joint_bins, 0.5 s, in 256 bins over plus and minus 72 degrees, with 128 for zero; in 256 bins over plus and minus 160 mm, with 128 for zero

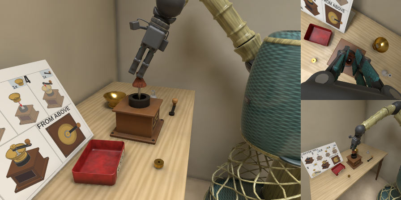R joints 138 11 66 106 -71 -65 -96, 656 161 236, 42 3 -91, 5 -100 -1, 20. Torso joints 459. Camera 559 778 388, 8 -92 -39, -99 -10 3

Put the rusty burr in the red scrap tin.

130 127 134 117 136 120 116 23 127
